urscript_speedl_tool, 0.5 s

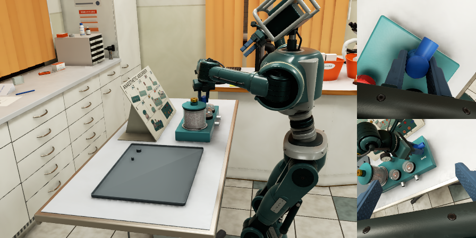R 332 326 1811, -74 67 -4, 31 39 87, 110. L 111 571 1776, -3 97 25, 99 -1 13, 29. Base. Camera 659, -1 35 93, 100 4 0

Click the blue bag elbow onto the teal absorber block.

speedl(in_tool([0.000, 0.000, 0.000, 0.00, 0.00, 0.00]), a=5) # right
rq_move(0) # right
speedl(in_tool([-0.010, 0.000, 0.038, 0.00, 0.00, 0.00]), a=5) # left
rq_move(255) # left
set_base([0.000, 0.000, 0.000])
